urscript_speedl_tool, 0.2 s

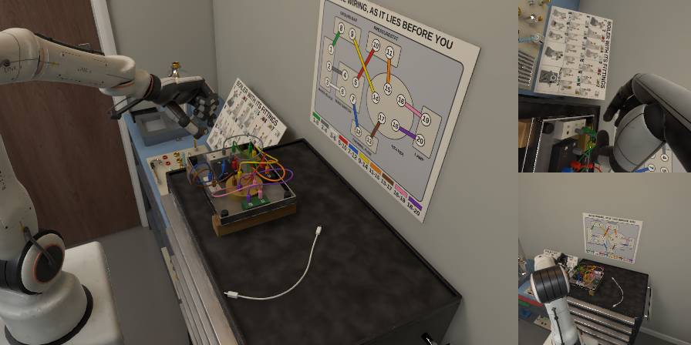R -128 597 982, 68 71 -19, 27 0 96, 8, tips 24 46 154, 25 88 157, 9 62 105, -14 57 94, -30 55 84. Base. Camera 740, 0 60 80, 100 0 0

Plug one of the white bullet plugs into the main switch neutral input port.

speedl(in_tool([-0.111, -0.035, -0.093, -0.02, 0.26, -0.02]), a=5)
rq_move(241)
set_thumb([0.000, 0.000, 0.000])
set_index([0.000, 0.000, 0.000])
set_middle([0.000, 0.000, 0.000])
set_ring([0.000, 0.000, 0.000])
set_little([0.000, 0.000, 0.000])
set_base([0.000, 0.000, 0.00])
